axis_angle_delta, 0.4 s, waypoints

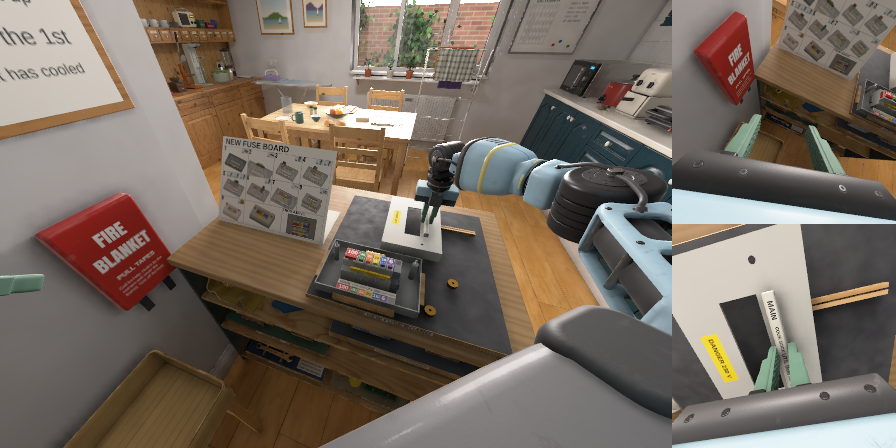R 588 -493 84, 0 -1 -100, -61 -79 1, 13. L 453 307 300, 61 -28 -74, -42 -91 0, 62. Base. Head -20 40. Camera 157 -29 532, 72 -26 -64, -33 -94 0

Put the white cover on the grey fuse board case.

right position: -0.5 1.4 7.8; rotation: -0.01 -0.05 1.00 3.0; gripper: 0.0
left position: -0.1 0.0 0.0
base: 0.0 0.0 0.0
head: 0.2 0.0
